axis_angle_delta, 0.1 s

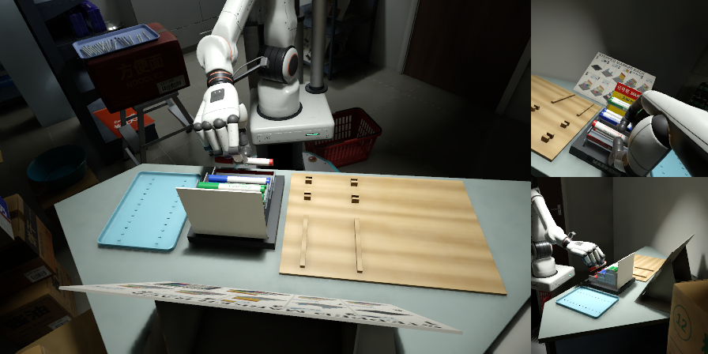R 534 -109 82, 42 20 -89, 91 -15 40, 2, tips 25 49 155, 26 81 157, 9 63 92, -15 59 82, -31 59 75. Base. Camera 1128 -48 593, -73 -2 -69, 4 100 -7

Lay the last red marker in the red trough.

position: 0.0 -0.1 -0.1; rotation: 0.49 0.83 0.25 0.1; gripper: 0.0; thumb: 0.0 0.3 -0.2; index: 0.1 -0.3 -0.1; middle: 0.0 0.0 0.0; ring: 0.0 0.0 0.0; little: 0.1 0.0 0.0
base: 0.0 0.0 0.0
